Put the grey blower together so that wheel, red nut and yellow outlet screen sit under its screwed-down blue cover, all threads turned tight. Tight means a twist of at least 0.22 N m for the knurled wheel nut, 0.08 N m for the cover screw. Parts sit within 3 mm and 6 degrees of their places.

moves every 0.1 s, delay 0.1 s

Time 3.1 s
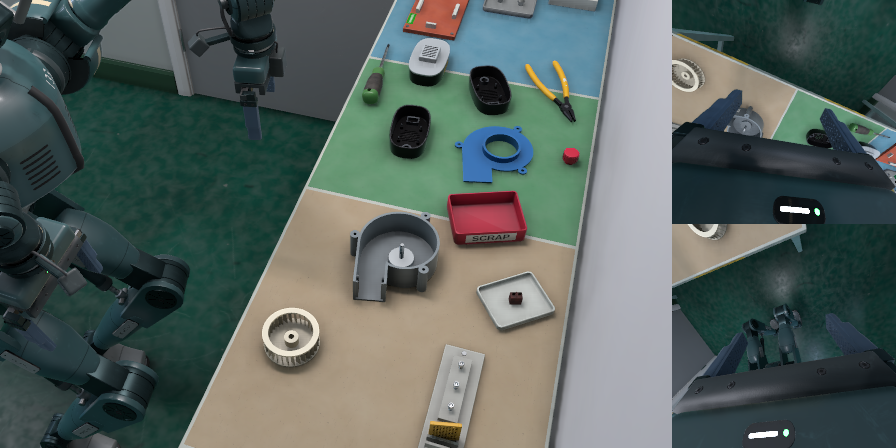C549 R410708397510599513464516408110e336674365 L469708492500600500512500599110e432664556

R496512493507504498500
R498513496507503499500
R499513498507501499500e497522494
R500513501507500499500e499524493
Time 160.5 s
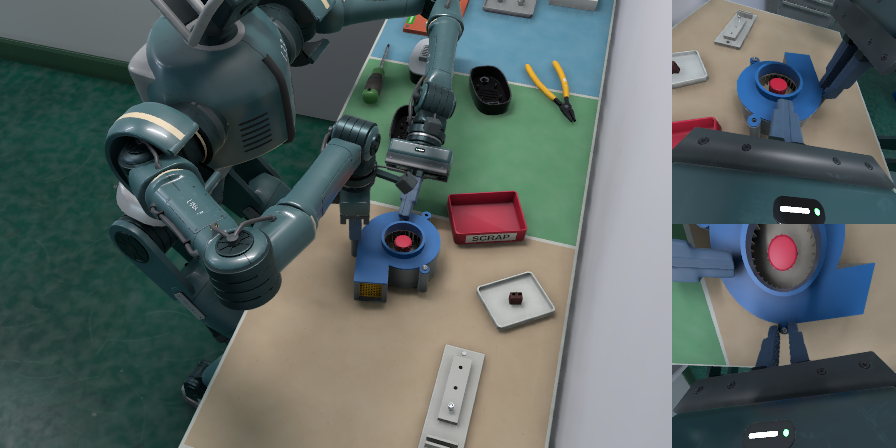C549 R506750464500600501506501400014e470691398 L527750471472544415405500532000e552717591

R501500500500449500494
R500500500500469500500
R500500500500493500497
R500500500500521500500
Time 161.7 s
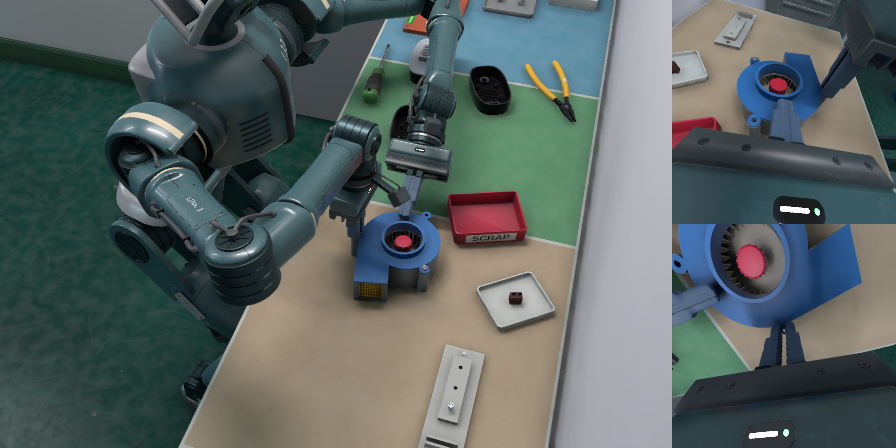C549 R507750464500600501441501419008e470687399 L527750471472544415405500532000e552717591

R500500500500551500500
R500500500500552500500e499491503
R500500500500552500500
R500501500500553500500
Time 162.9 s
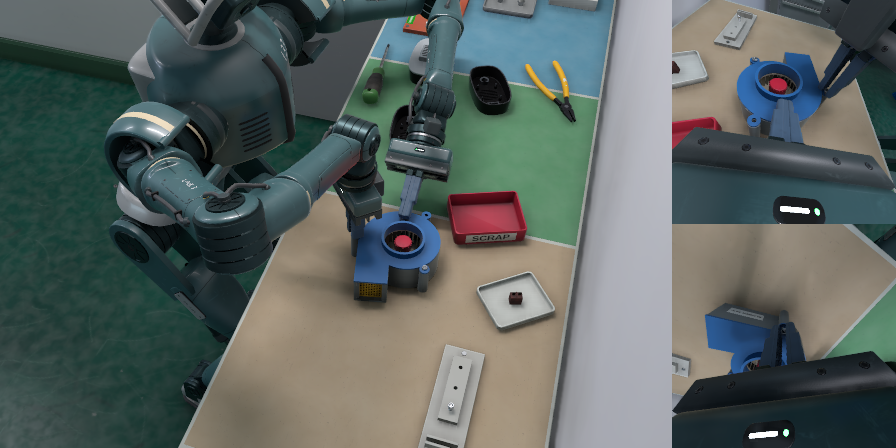C549 R506750464500600501472499596008e468677402 L527750471472544415405500532000e552717591

R501501500500552500500
R501501500500553500500
R500501500500553500500e499486508
R500501500500553500500
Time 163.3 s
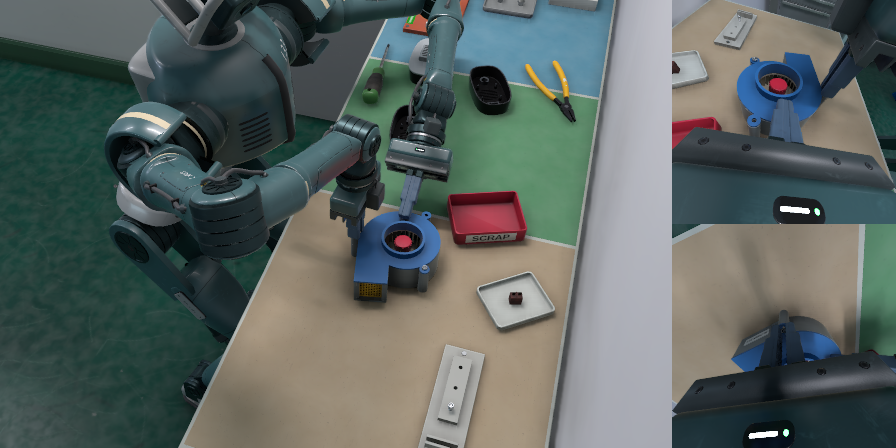C549 R507750464500600501548499588008e467673404 L527750471472544415405500532000e552717591

R501501499500553500500
R500501500500553500500
R500501500499553500500
R500501500500552500500e498484512
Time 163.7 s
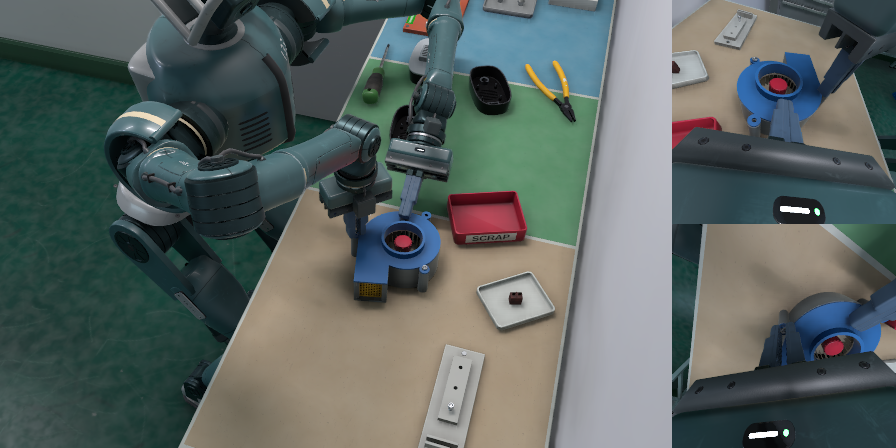C549 R507750464500600501598499518008e467665408 L527750471472544415405500532000e552717591

R500501500500548500500
R500501500500531500500
R500501500500512500500
hold
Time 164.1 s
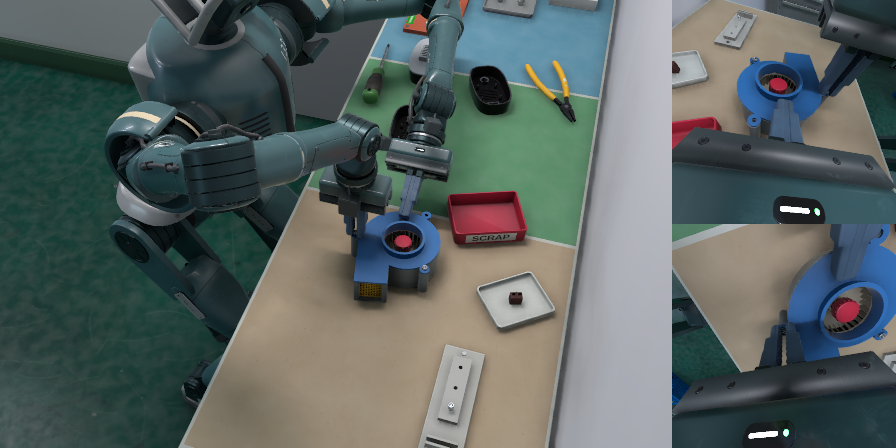C549 R507750464500600501593500464007e466661412 L527750471472544415405500532000e552717591

R500501499500500500497
R500501499500500500507
R500501499500499500500
R500501500500494500500
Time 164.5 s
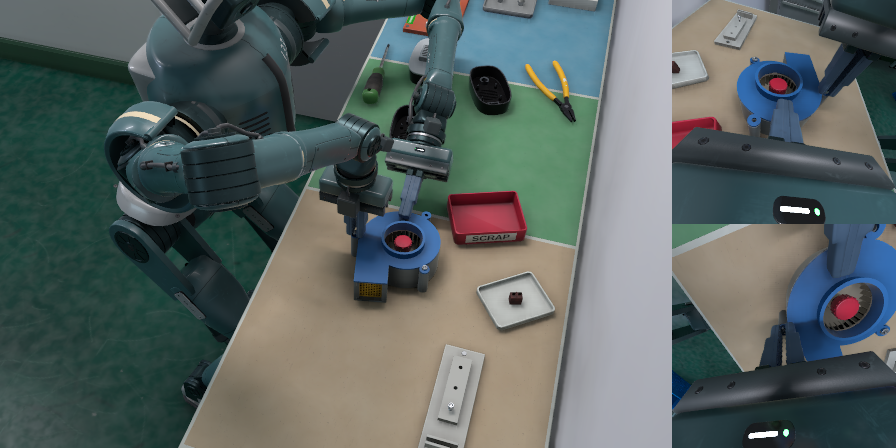C549 R507751464500600501593500463014e466661412 L527750471472544415405500532000e552717591

R500500500500476500500
R500500500500457501500
R500500500500448501500
R501499500500446500500
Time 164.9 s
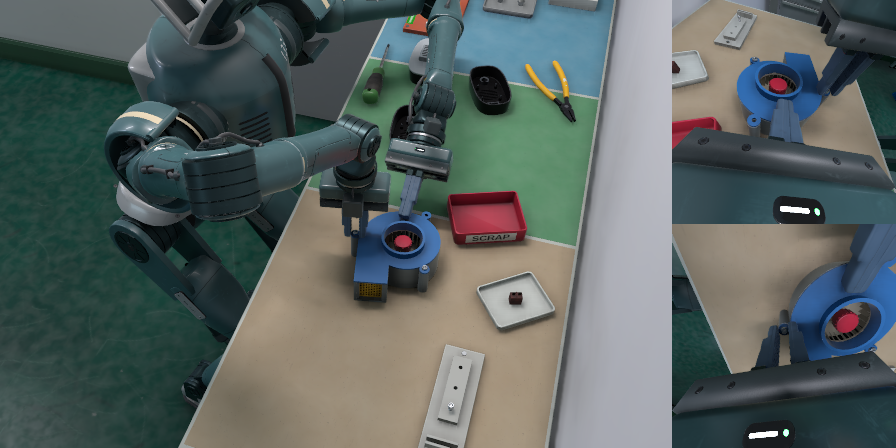C549 R506751464500600501600500496014e466664409 L527750471472544415405500532000e552717591

R501499500500446500500
R500500499500447500500e501512493
R500500500500447500500
R500500500500447500500
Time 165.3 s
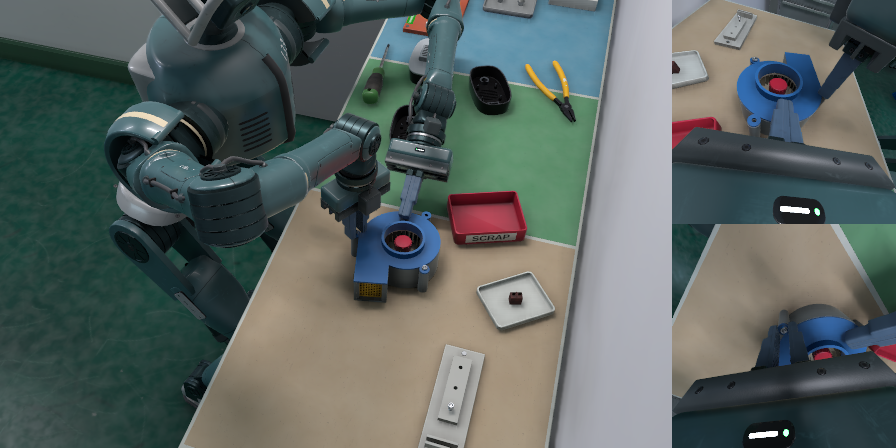C549 R506750464500600500564500576014e467672405 L527750471472544415405500532000e552717591

R501501499500447501500
R501501500500446501500e502510495
R501500500501447500500
R500500500501446500500
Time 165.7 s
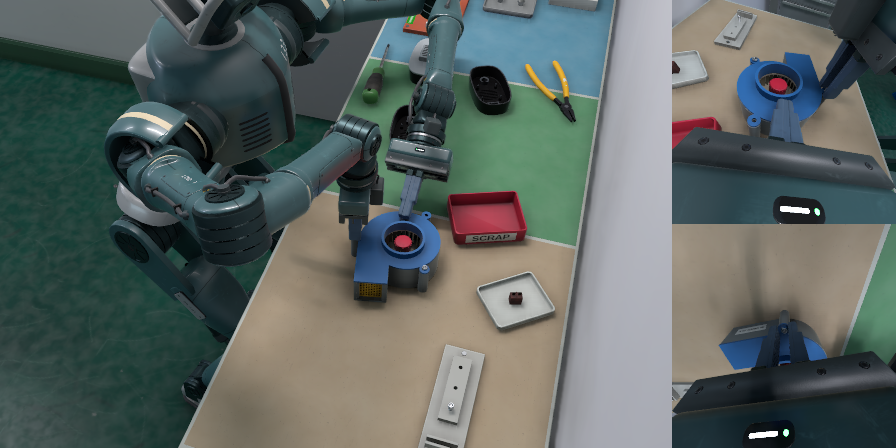C549 R507750464500600500500500600014e468676403 L527750471472544415405500532000e552717591

R500501500500447500500e501509496
R500501500500447500500
R500500500500447500500
R500501500500447500500
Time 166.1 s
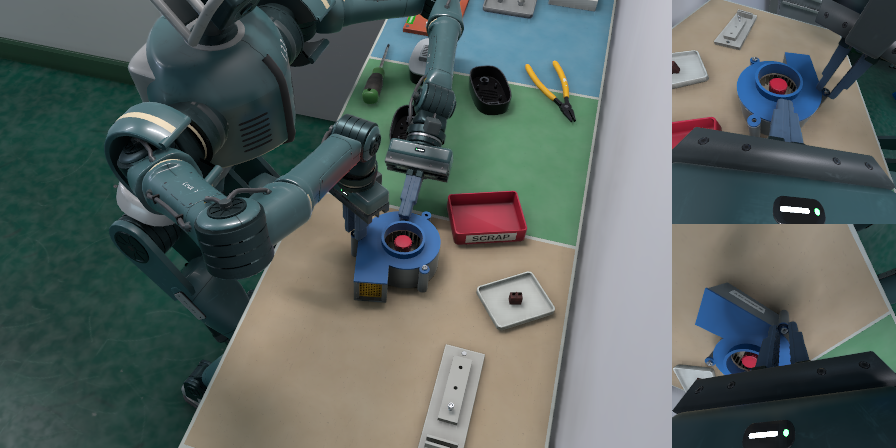C549 R507750464500600501421500562014e469681400 L527750471472544415405500532000e552717591

R500501500500447500500e502507499
R501500500500450501494
R501500499500470501500
R500501500500494500496
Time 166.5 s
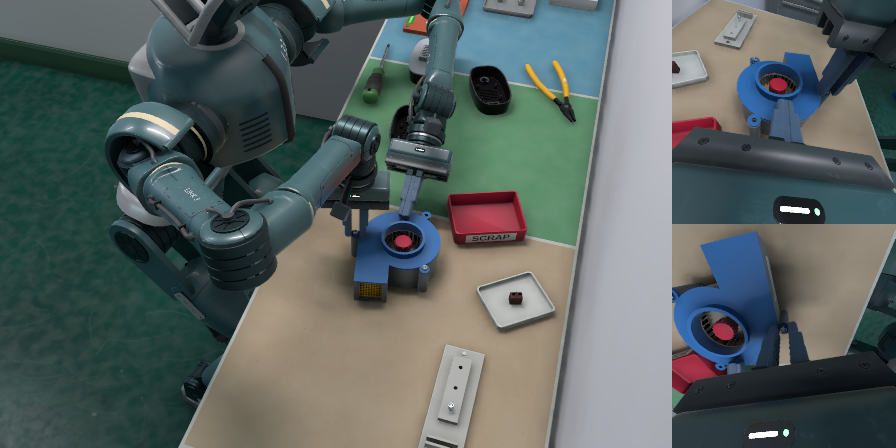C549 R507750464500600501400500498010e469684400 L527750471472544415405500532000e552717591

R500501500500522499500
R500501500500544500500e499492502
R500501499500553500497
R500501499500555500500
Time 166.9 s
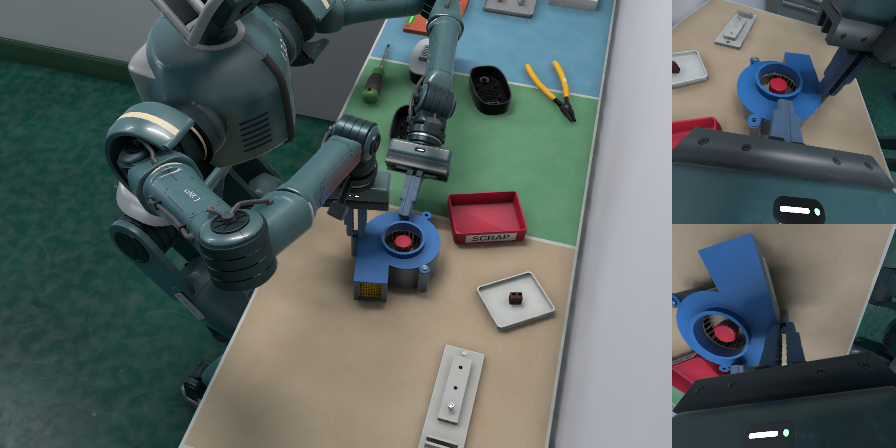C549 R507750464500600501405500532008e469682400 L527750471472544415405500532000e552717591

R500501500500554500500e498489504
R500501500500555500500
R501501500500555500500
R501501500500554500500e499489505
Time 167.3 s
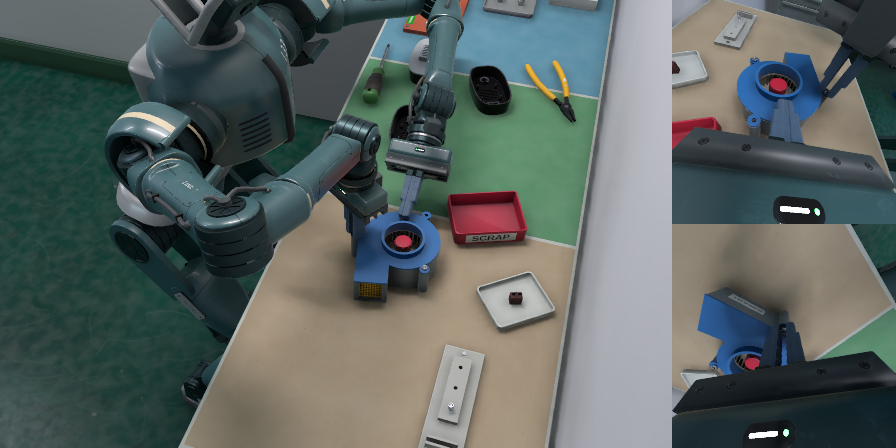C549 R506750464500600501449499586008e468679402 L527750471472544415405500532000e552717591

R501501500500555500500
R500501500500554500500
R500501500500555500500
R500501500499555500500e499486508
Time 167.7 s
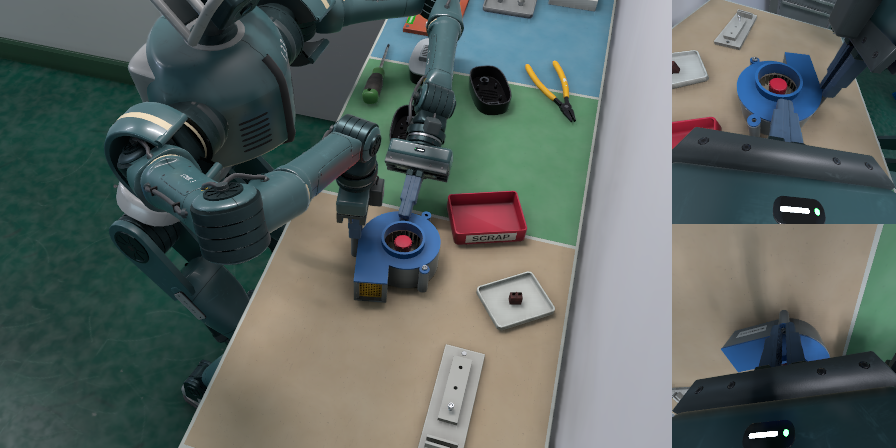C549 R507750464500600501536499593008e467673404 L527750471472544415405500532000e552717591

R500501500500554500500
R501501499500554500500
R501501499500554500500e498485509
R500501499499553500500
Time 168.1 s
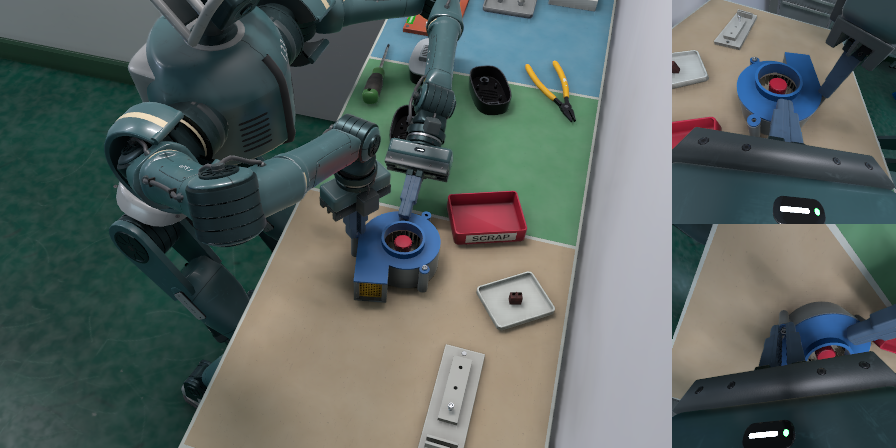C549 R507750464500600501588499548008e467669406 L527750471472544415405500532000e552717591

R500501500500546500500
R500501500500537500500
R500501500500527500500
R500501500500517500500
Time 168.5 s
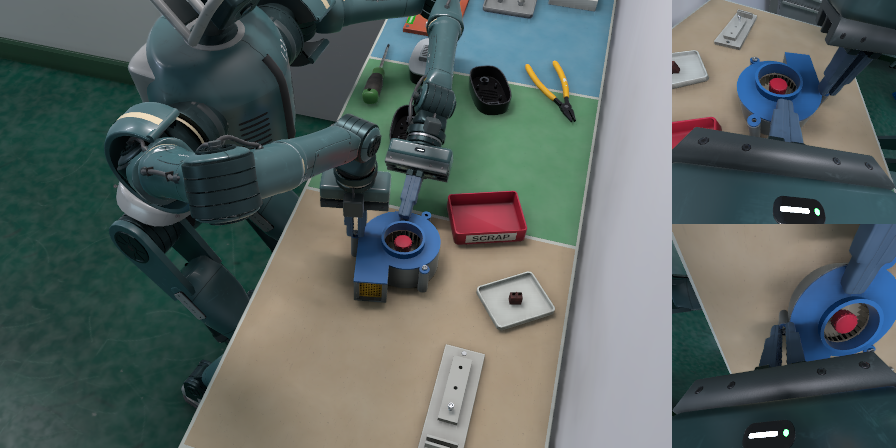C549 R507750464500600501597500477008e466663410 L527750471472544415405500532000e552717591

R500501500500508500497
R500501500500503500500
hold
hold
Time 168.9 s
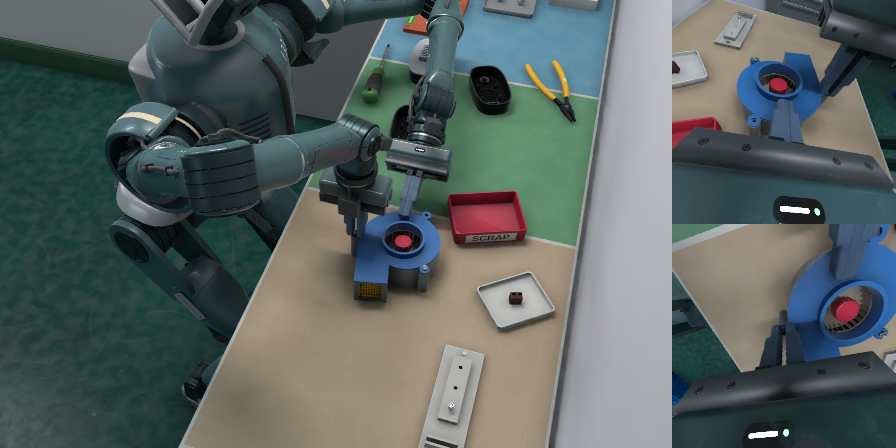C549 R507750464500600501594500466007e466662411 L527750471472544415405500532000e552717591

hold
hold
R500501500500498500500
R500501500500497500500
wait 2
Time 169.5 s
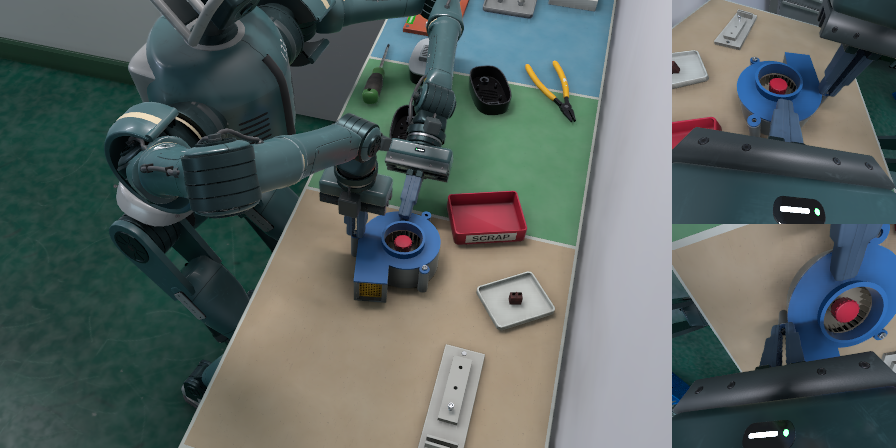C549 R507750464500600501595500468007e466662411 L527750471472544415405500532000e552717591

R500501500500500500500
R500501500500502500500
hold
hold
R500501500500500500507
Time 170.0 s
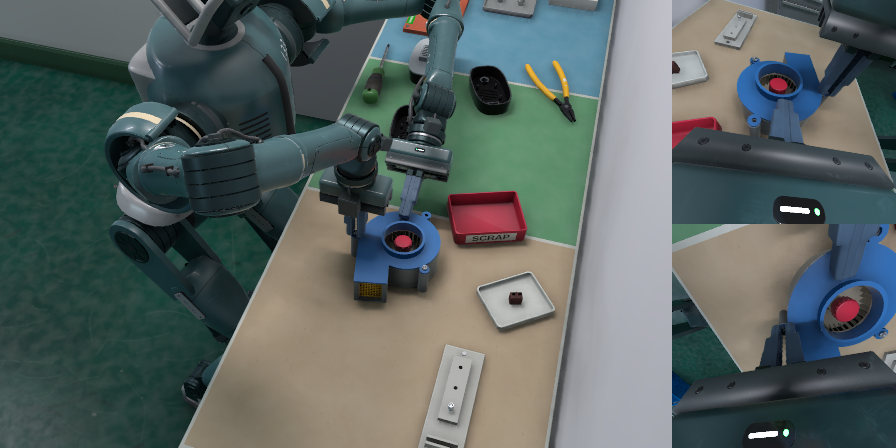C549 R507750464500600501594500466007e466662411 L527750471472544415405500532000e552717591

hold
hold
hold
R501499499 L500504501
R501494498500499500500 L500501501
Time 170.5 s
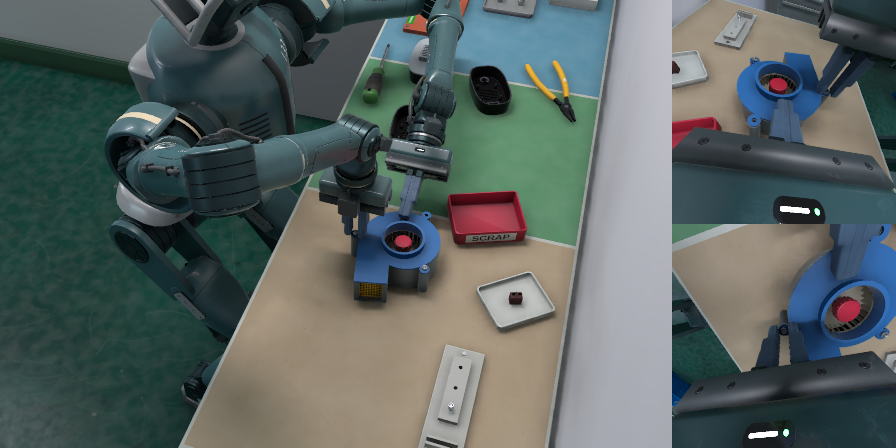C549 R506751464500600500594500466014e466662411 L527750471471544415405500532000e552717591

R502489495500496500506 L501495502502500500500
R507487484500484500500 L504481504504499501500
R513488471500471500500 L508469506508497502500
R518494459500460501500e489536468 L515472508515494504500
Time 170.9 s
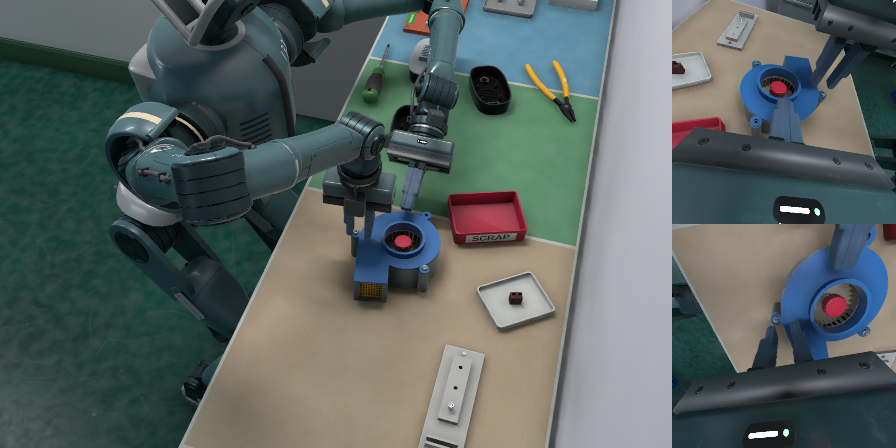C549 R509746459500600501599500483020e463663408 L529744472472548417405498531000e552715592

R522499452500452501500e491555462 L521479510520492506500
R523501448500450500500e492559468 L524490511523490506500
R521501449500451500500e492541481 L524498511523489505500
R521501451499452500500 L523502511523487505500
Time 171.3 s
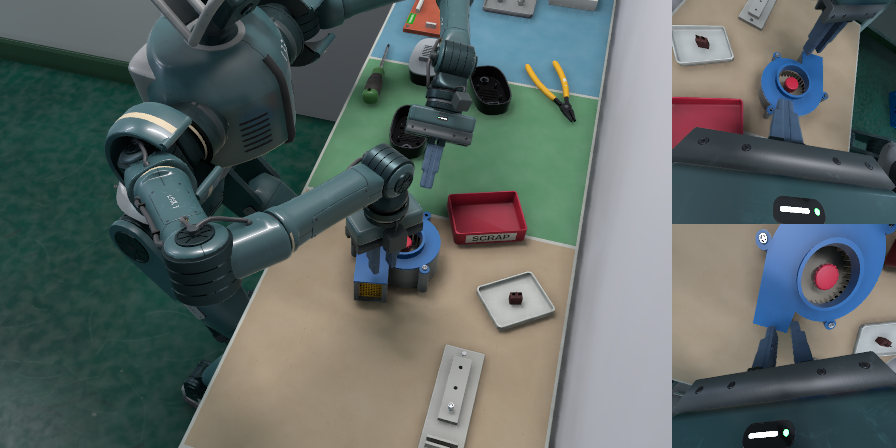C549 R518745438500600501587500549020e459683394 L538737477477569431403483515000e553703590

R522500451499452500500 L523503510523486504500
R521500451500452500500 L523503510523486502500
R521500452500452500500 L524503511522486501500e500476479
R522500451499451500500 L524503512522485500500
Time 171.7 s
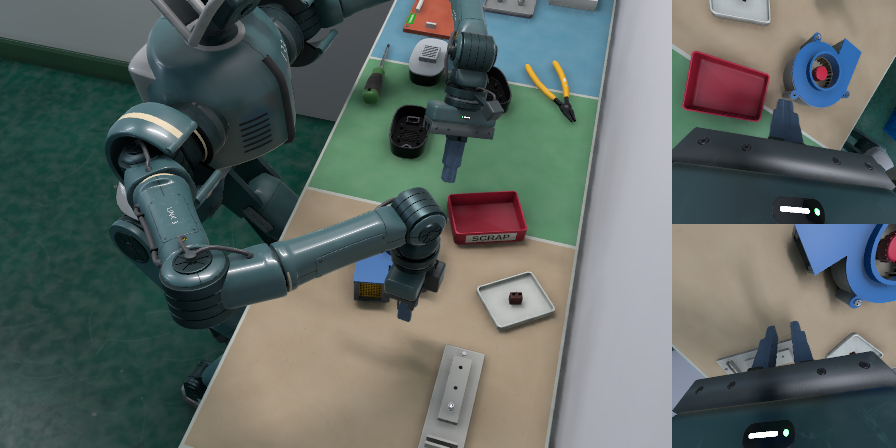C549 R528745414499600501525499597020e457692391 L549739482486590458404477484000e554691580

R522501451499451500500 L524502511521484499500
R522504451500451500500 L524502511521484498500
R520508455500455500500 L523501511520484496500
R518512461499460500500 L522500511518484495500
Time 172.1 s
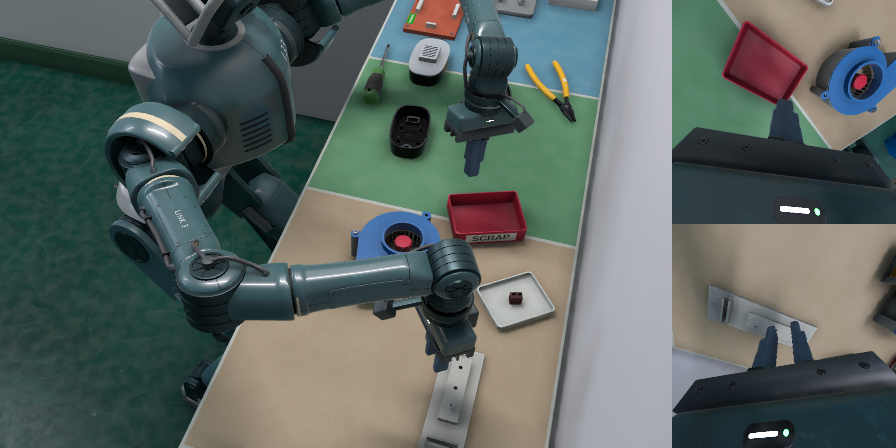C549 R537747393499600501456499590020e463695393 L560739487495599486411489456000e553683569

R513511473499471500500 L517500508514488496500
R508508486499484499500 L510500505508493498500
R504504495 L504500502504497499500
L501500501
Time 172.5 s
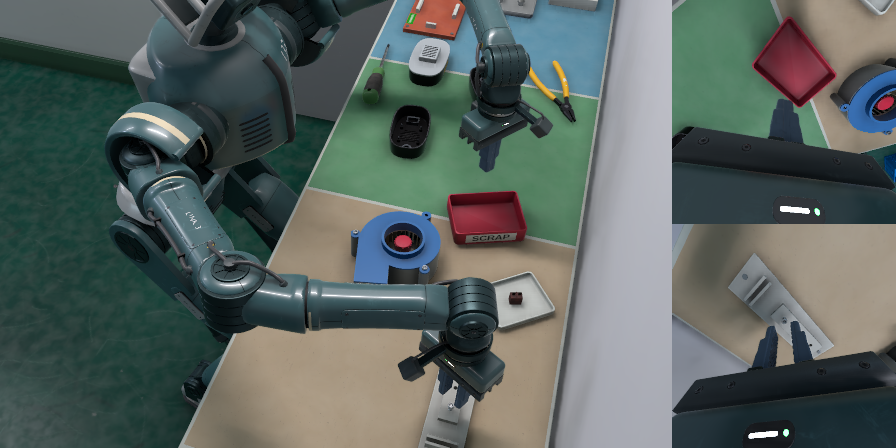C549 R540751385500600500433500574020e466698395 L565739489499600500417499444000e552681564

R501500501500500500500
hold
hold
R500507501501500500500
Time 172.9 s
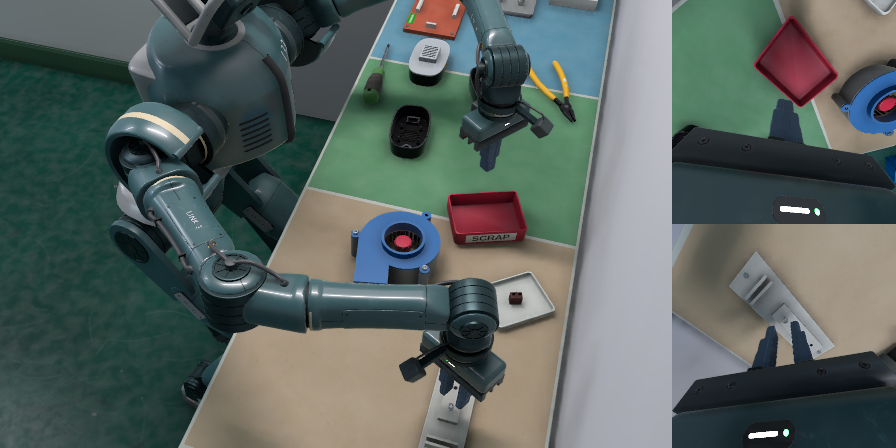C549 R541751385500600500433500574020e467698395 L565739489500600500417500444000e552680563

R499517501
R499518501501500499500
R499511500
R500506500
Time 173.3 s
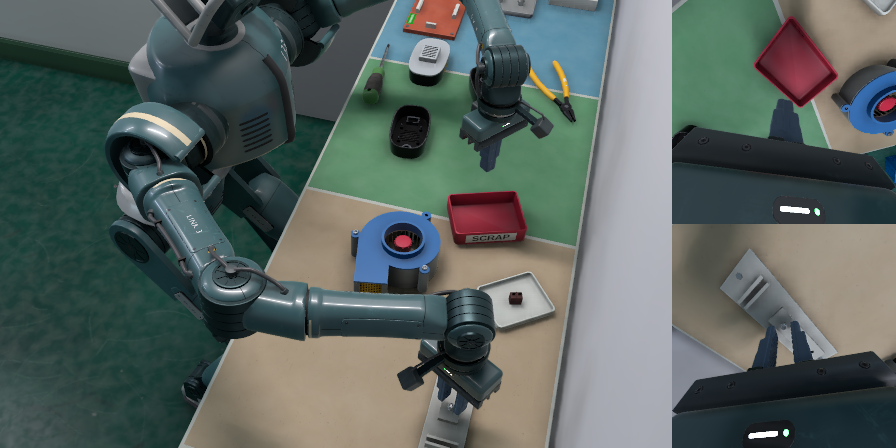C549 R540757385501600501433500574020e466701394 L565739489500600500417500444000e552680563

R500506500
R500504500
hold
R500500500500500500492
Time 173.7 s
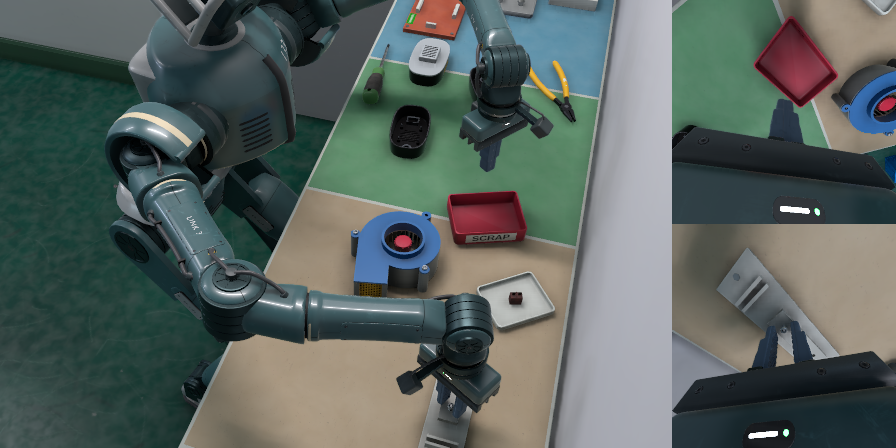C549 R540758385501600501433500574020e466701394 L565739489500600500417500444000e552680563

hold
R500500500500500500492
R500500500500500500495
hold
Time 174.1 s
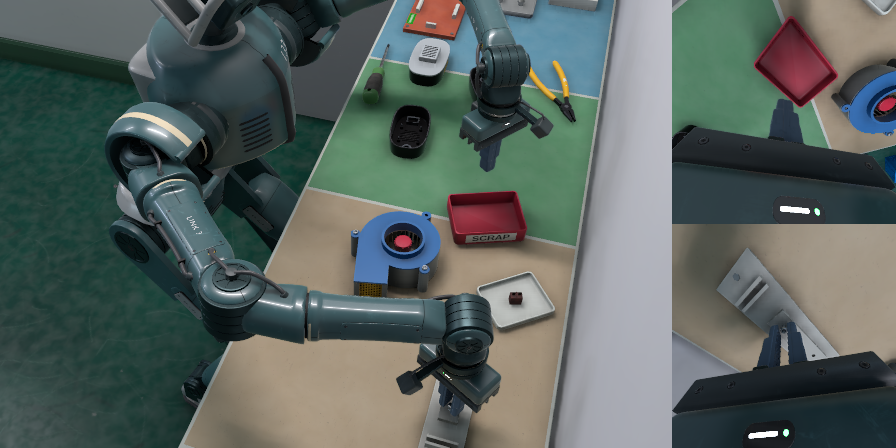C549 R540758385501600501433500574009e466701394 L565739489500600500417500444000e552680563

hold
R500500500500500500497
hold
R500500500500500500497
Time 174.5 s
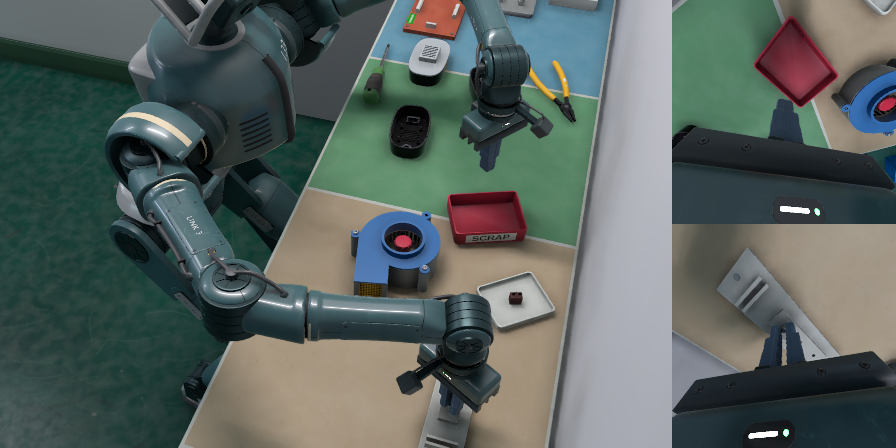C549 R540758385501600501433500574008e466701394 L565739489500600500417500444000e552680563

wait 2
R500497500
R500491500
R500480500e501489501
R500470500e501485502
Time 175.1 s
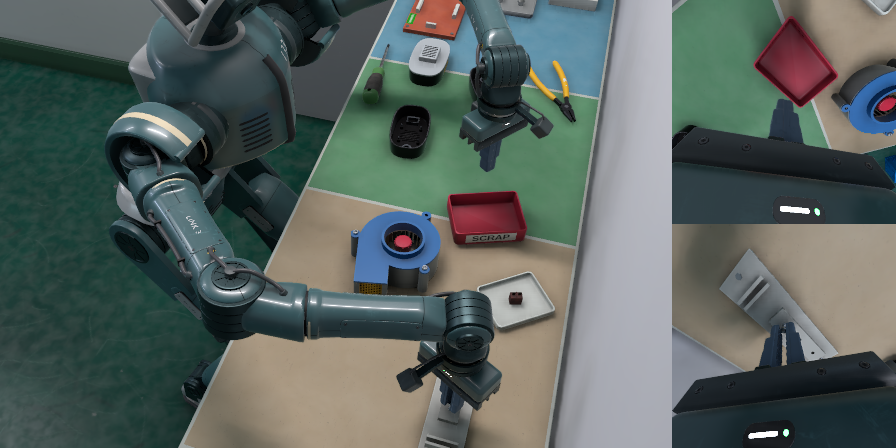C549 R540756385501600501433500574008e466701394 L565739489500600500417500444000e552680563

R500465500e502484503
R500467500e502485504
R500477501
R500487500
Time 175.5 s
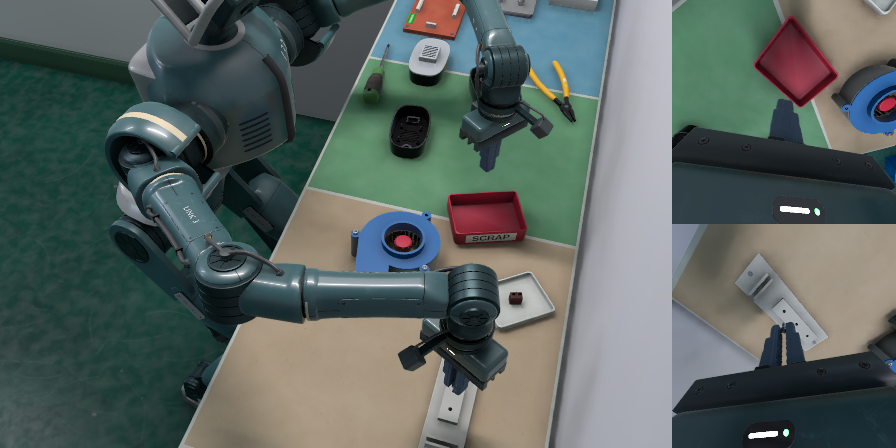C549 R540742385501600501433500574008e466694395 L565739490500600500417500444000e552680563

hold
R500499500
hold
hold
B496499502
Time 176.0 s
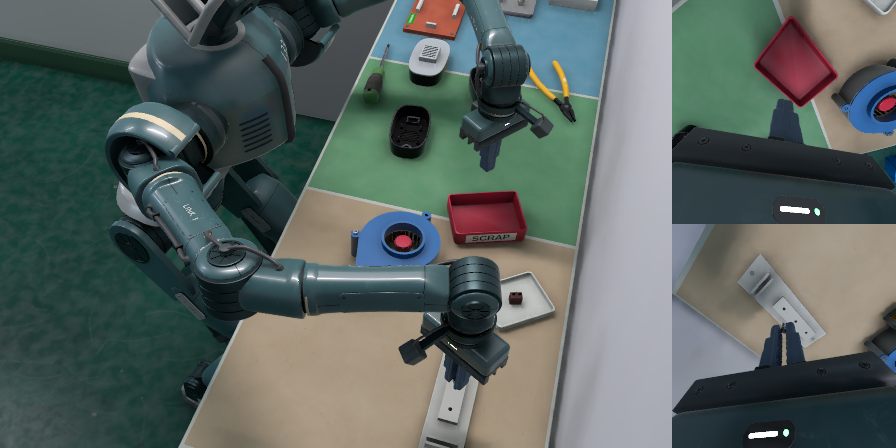C549 R540739385501600501433500574008e467692396 L565739489500600500417500444000e552680563

B484497510
B469495520
B456493528
B449491531
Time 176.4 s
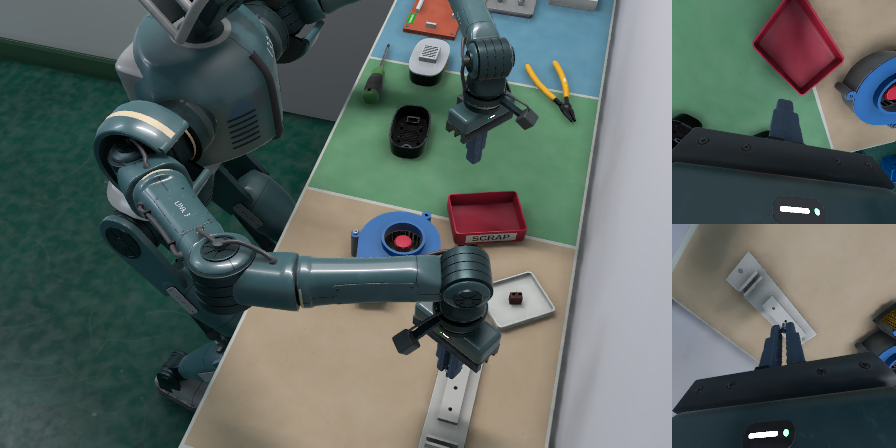C549 R537740392500600501430499571008e464693398 L557739497500600500419500441000e544680568

R500500500 B449491531
B455492528
B468494520
B485497510
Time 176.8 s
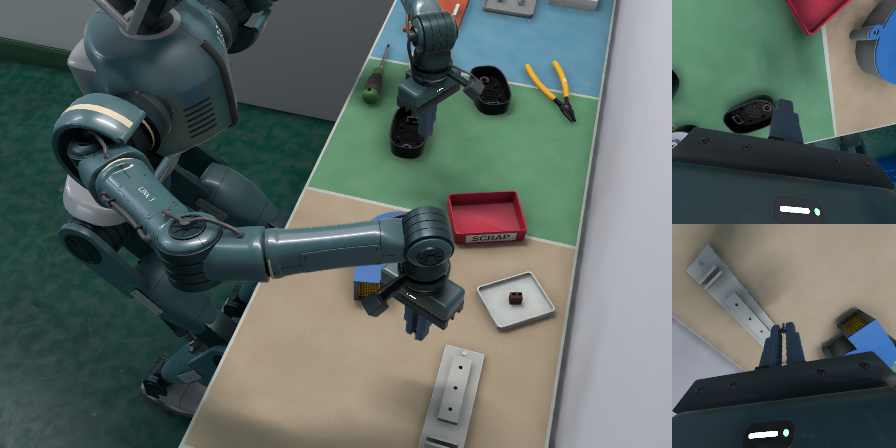C549 R526739408501600501423500564008e452693407 L536739514500600500425500434000e514680585

hold
hold
hold
hold
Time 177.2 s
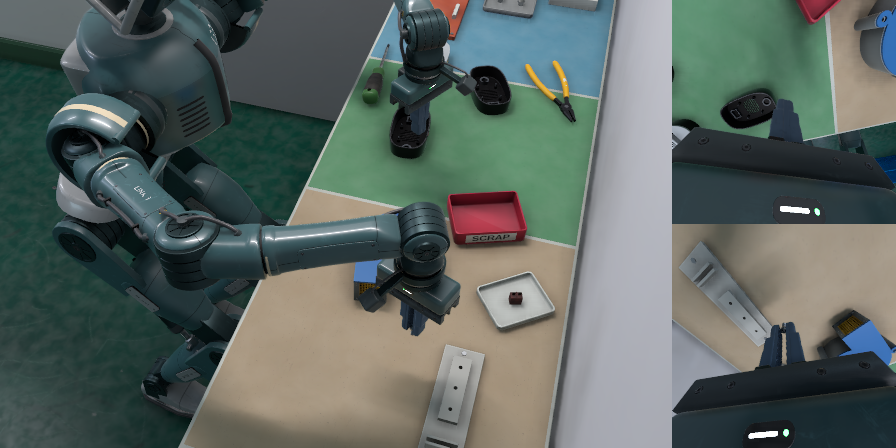C549 R527740408501600501423500564008e452693408 L536739514500600500425500433000e513680585

hold
L499500497499500499500
L497501492497500498500
L492502481494500495500
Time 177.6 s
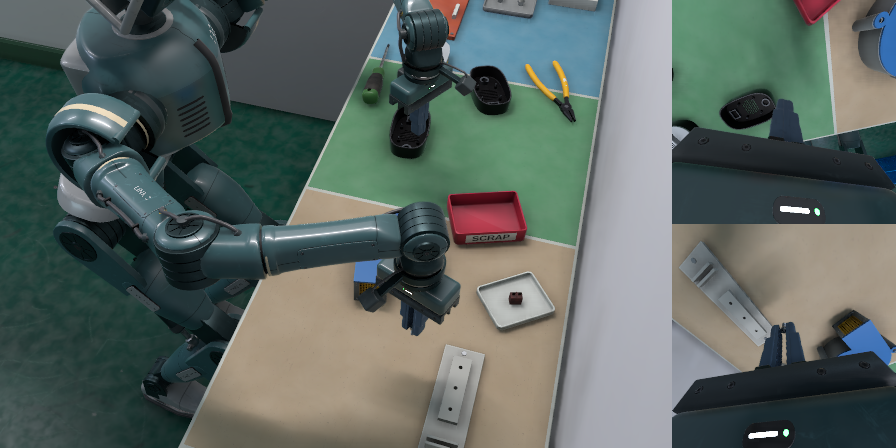C549 R527740408501600501423500564008e452693408 L536739513501600498425500433000e513680585

L488504469491500491500
L485504461488500489500
L484504458486500488500
R501500503500497500500 L484504457486500488500
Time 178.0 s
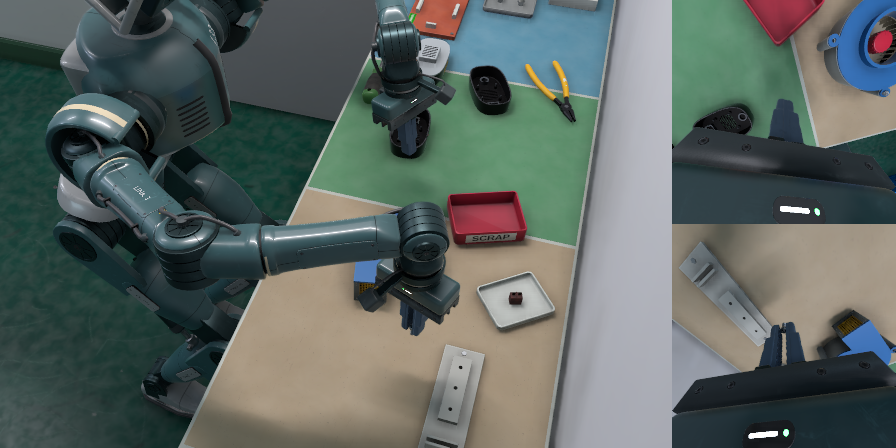C549 R527740408501600501423500564008e452693408 L530741497516597482425500433000e513680581

R501500508500491500500 L483503457486500488500
R503501519500478500500 L483503457486500488500
R505501530500466500500 L483503457486500487500e497495474
R507501540500457500500 L483503457486500487500e496496470
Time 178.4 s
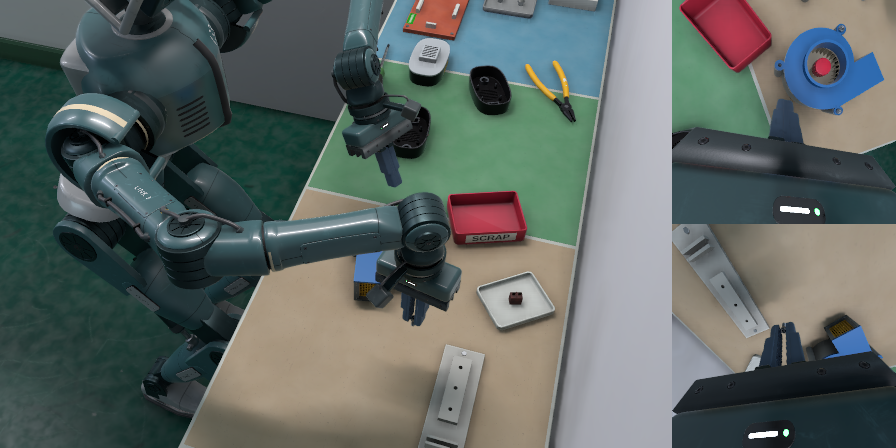C549 R528740416500600501407500537008e454693409 L522743478534586463425500433000e513678571

R508501544500452500500 L484501458486500488500e496500469
R508501546500449500500 L483500457485500488500
R508501545500450500500 L483499457485500487500
R508501545501449500500 L482497457486500487500
